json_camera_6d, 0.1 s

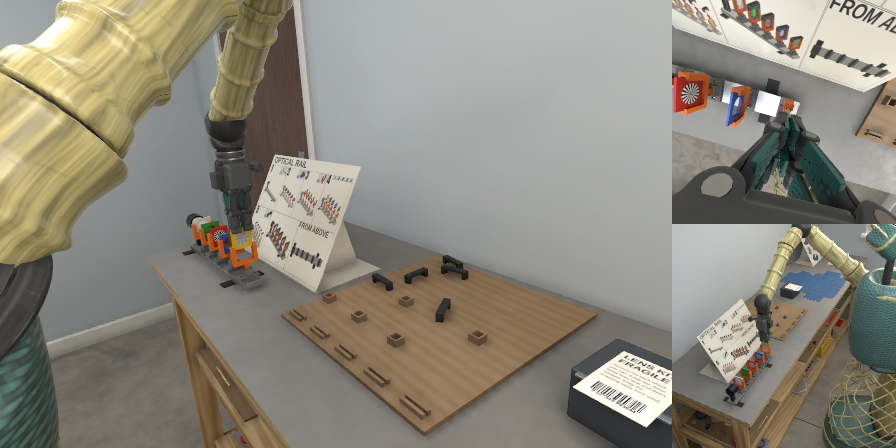R -223 1 971, 7 95 30, 59 20 -78, 2. Base. Camera 1284, -8 -95 -30
{"arm": {"position": [-0.223, 0.001, 0.971], "rotation": [0.807, -0.231, 0.544, 0.587, 0.202, -0.784], "gripper": 0.002}, "base": [0.000, 0.000, 0.000]}

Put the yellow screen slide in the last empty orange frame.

{"arm": {"position": [-0.221, 0.013, 0.974], "rotation": [0.807, -0.230, 0.544, 0.587, 0.203, -0.784], "gripper": 0.000}, "base": [0.000, 0.000, 0.000]}
